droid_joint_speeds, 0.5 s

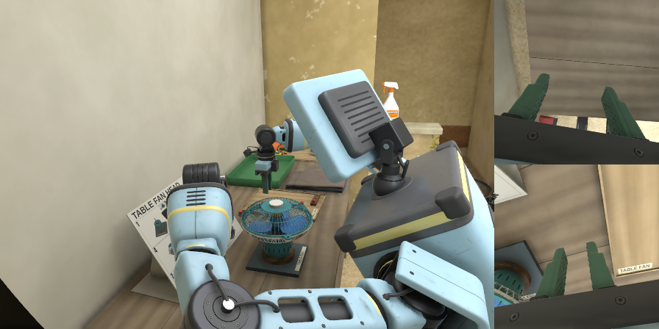R joints 143 45 -104 78 104 -94 28, 593 -331 152, 0 0 -100, 6 -100 0, 26. L joints 143 50 -84 107 -70 107 -120, 465 251 222, -1 0 -100, 0 -100 0, 66. Torso joints 334. Base. Camera 74 791 692, 44 -83 -33, -89 -45 -6

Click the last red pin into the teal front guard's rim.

[-0.03, 0.54, -0.06, 0.24, -0.16, 0.04, -0.23, 0.77, 0.00, 0.00, 0.00, 0.00, 0.00, 0.00, 0.00, 0.40, 0.002, 0.000, 0.000, 0.000]
